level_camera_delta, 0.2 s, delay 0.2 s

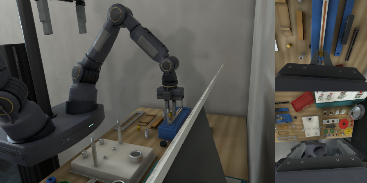R -181 -33 549, 0 100 0, -44 0 -90, 110. L 125 344 858, 0 100 0, 89 0 -45, 17. Base. Camera 445, -2 26 97, 100 7 0

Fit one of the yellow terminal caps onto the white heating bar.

R500500500 L500504500500500500483 B500500500
